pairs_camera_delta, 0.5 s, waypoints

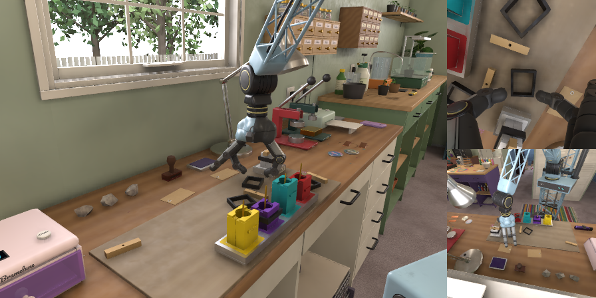R 96 72 960, 0 95 31, -94 -11 33, 52, tips 0 -39 162, 30 124 157, 0 37 164, -30 124 157. Camera 415, 1 -95 -32

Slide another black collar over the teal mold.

position x=-3 y=+27 z=+11 rotation rx=+0.7 ry=-0.1 rz=+0.4 grip=+1 thumb thumb_x=+0 thumb_y=+0 thumb_z=+0 index index_x=+0 index_y=+1 index_z=-1 middle middle_x=+0 middle_y=+0 middle_z=+0 ring ring_x=+0 ring_y=+0 ring_z=+0
